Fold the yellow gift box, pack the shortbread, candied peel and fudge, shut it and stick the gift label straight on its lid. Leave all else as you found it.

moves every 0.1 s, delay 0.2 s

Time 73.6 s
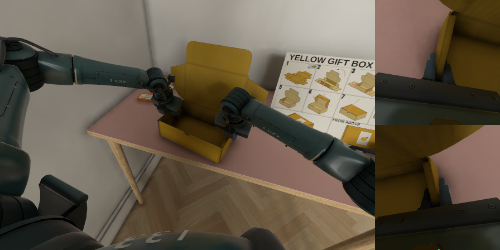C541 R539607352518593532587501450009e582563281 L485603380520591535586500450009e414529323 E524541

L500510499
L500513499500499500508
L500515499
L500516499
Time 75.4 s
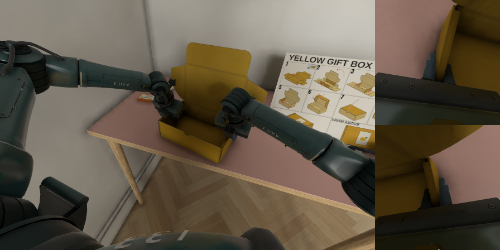C541 R539607353518593532587501450009e582563282 L485606380519593533587500450010e415531325 E524541

hold
hold
hold
R500501500 L499502499
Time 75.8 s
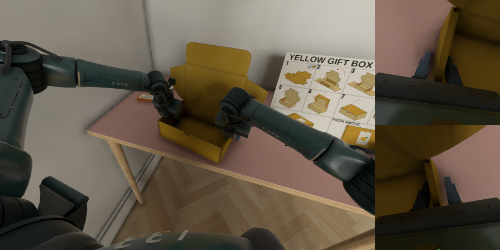C541 R539606353520592534587500450030e582563281 L485606380520592534587500450030e414531324 E524541

R496484493 L496488494
R491464485501500500500 L492471488
R491453480 L490458485
R496457478500500500503e511477500 L490458484e483486486
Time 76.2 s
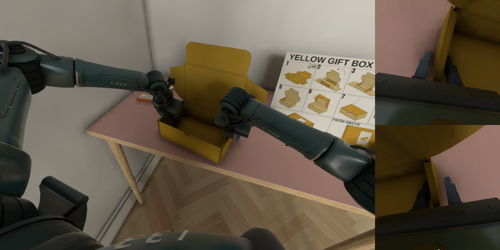C541 R539604351520592534587499450030e582562281 L485604379520592534587500450030e413530322 E524541

R507467476e521473495 L491461485
R517477472499500501500e531473488 L493466487
R528488468498500502500e538477481 L495479492
R535497465497499502505e543484473 L498493497
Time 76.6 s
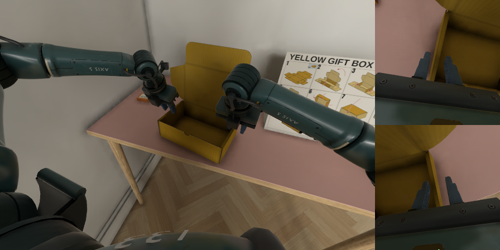C541 R538587342520592535587499451033e588552281 L481587372521591536587500450030e405525316 E524541

R539502464497499502500 L500500500
R541502463497500502503
R541502462496500502500
R542502462496499501503
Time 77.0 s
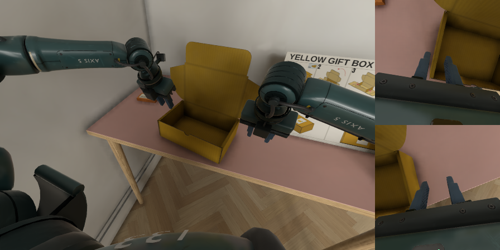C541 R552584328518593533587500451038e605546270 L480581370521591535587500450030e403524314 E524541

R542502462497499501500
R542502463497500502503
R542502462497500502500
R542502462497500501503
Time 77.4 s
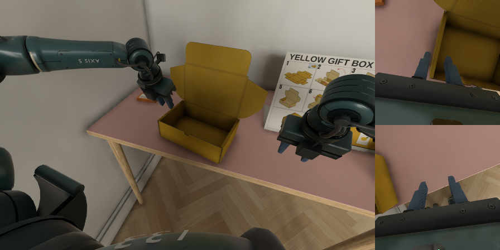C541 R570584313516594529588499452044e620547253 L480581370521591535587500450030e403524315 E524541

R542502462497499501500
R538502466497499501500
R524501478
R508501492
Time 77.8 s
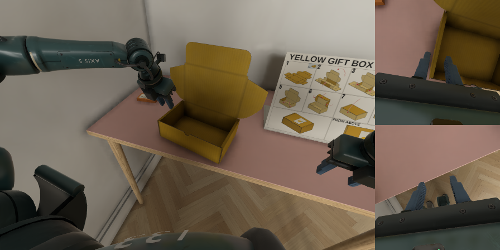C541 R587585297514596526588500453050e631547230 L480581370521591535587500450030e403524315 E524541

R501500499499500500500
hold
hold
hold
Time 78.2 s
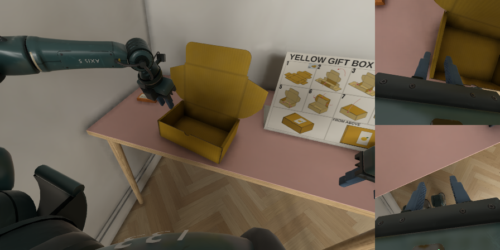C541 R594585292513596524588499453050e632547220 L480581370521591535587500450030e403524315 E524541

hold
hold
L500499499
hold
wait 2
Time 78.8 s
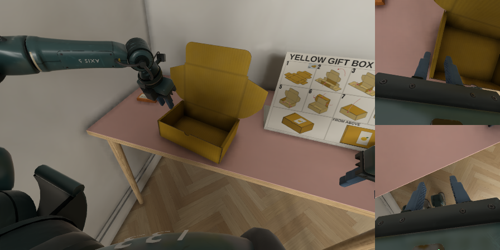C541 R594585292514596524588499453050e632547221 L480581370521591535587500450030e403524315 E524541

R500498500e501495498 L500499500
R500494500e500491499 L500495500e501494501
R500489500e500487499 L500489500e501489500
R500484500e500484500 L500483500e500485500
R500478500e500480500 L500478500e500480500
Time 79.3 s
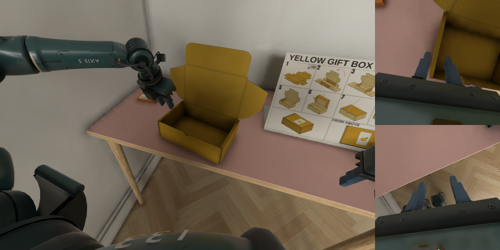C541 R594585292513596524588499453050e632546220 L480581370520591535587500450030e403524315 E524541

R500473500e500476501 L500473500e500476500
R500474499e500477500 L500474500e501476500
R500477500e500478500 L500477500e501478500
R500481500e500480500 L500481500e500480500
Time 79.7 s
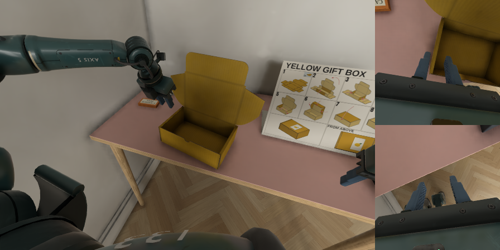C541 R594584292514596524588499453050e632546221 L480580370521591535587500450030e403524315 E524541

R500481500e500481500 L500481500e500481500
R500481500e500481500 L500481500e500481500
R500481500e500481500 L500481500e500481500
R500482500e500481500 L500482500e500481500
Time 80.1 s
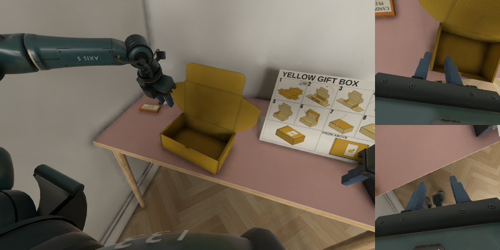C541 R594584292514596524588499453050e632545221 L480579370521591535587500450030e403523314 E524541

R500480500e500481500 L500481500e500480500
R500481500e500480500 L500481500e500480500
R500481500e500480500 L500480500e500480500
R500480500e500480500 L500481500e500481500
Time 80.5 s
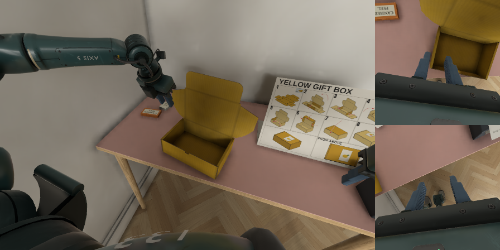C541 R594583292514596524588499453050e632545221 L480579370521591535587500450030e403523314 E524541

R500481500e500481500 L500481500e500481500
R500481500e500481500 L500481500e500481500
R500482500e500482500 L500481500e500481501
R500481500e500480500 L500481500e500480501
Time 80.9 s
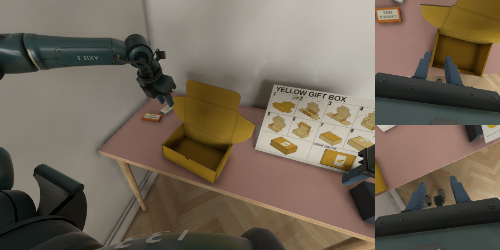C541 R594583292514596524588499453050e632545221 L480579370521591535587500450030e403523314 E524541

R500483500e500479499 L500483500e500479501
R500487500e500482499 L500487500e500482500
R500493500 L500494500
L500498500
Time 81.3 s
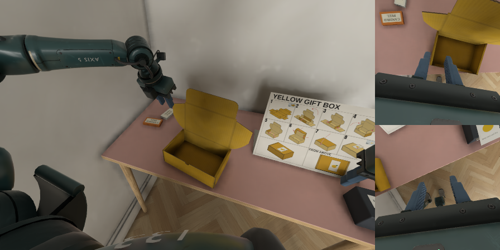C541 R594585292513596524588499453050e632546221 L480580370521591535587500450030e403524315 E524541

hold
hold
hold
hold
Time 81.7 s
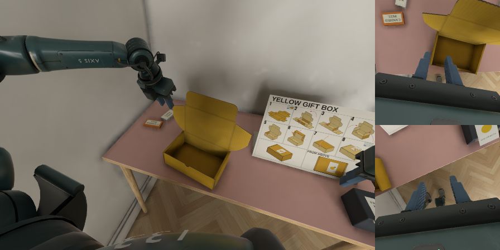C541 R594585292513596524588499453050e632546220 L480581370520591535587500450030e403524315 E524541

R500500500 B499499502
B499497506
B498494511
B498491517
B497488523
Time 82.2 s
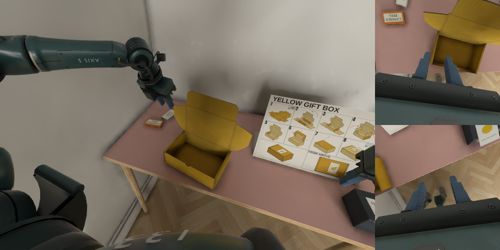C541 R594585292514596524588499453050e632546220 L480581370521591535587500450030e403524315 E524541

B496485529
B495482534
B494479539
B494476544
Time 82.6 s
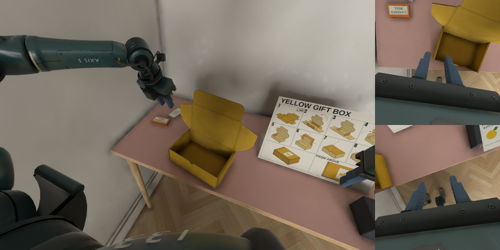C541 R594585292514596524588499453050e632546219 L480581370521591535587500450030e403524316 E524541

B494474549
B494472553
B493470557
B492468561
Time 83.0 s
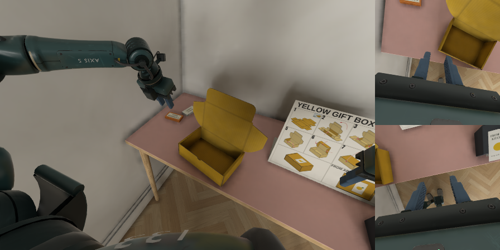C541 R594585292514596524588499453050e631546219 L480581370521591535587500450030e404524317 E524541

B492466565
B492464568
B492462571
B491461573
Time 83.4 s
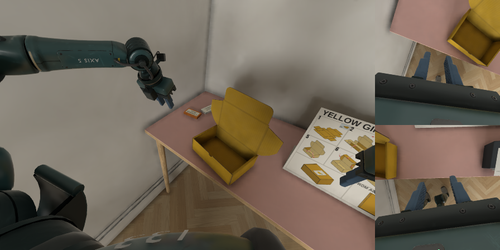C541 R594585292514596524588499453050e631546218 L480581370521591535587500450030e404524318 E524541

B491460575
B491459577
B491459578
B491459579
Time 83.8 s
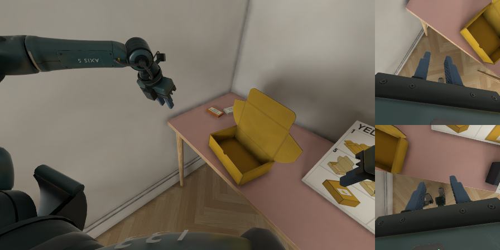C541 R594585292514596524588499453050e631546218 L480581370521591535587500450030e404524319 E524541

B491459578
B491458578
B491459577
B491459576
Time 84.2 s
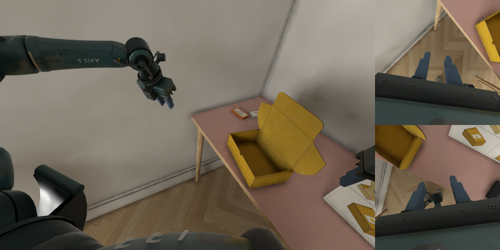C541 R594585292514596524588499453050e631546218 L480581370521591535587500450030e404524319 E524541

B491460576
B492461574
B492463570
B492464568
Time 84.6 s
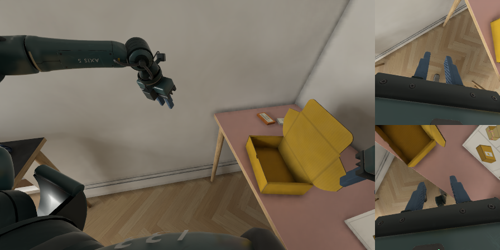C541 R594585292513596524588499453050e631546218 L480581370521591535587500450030e404524318 E524541

B492466565
B492468562
B493469558
B493472553
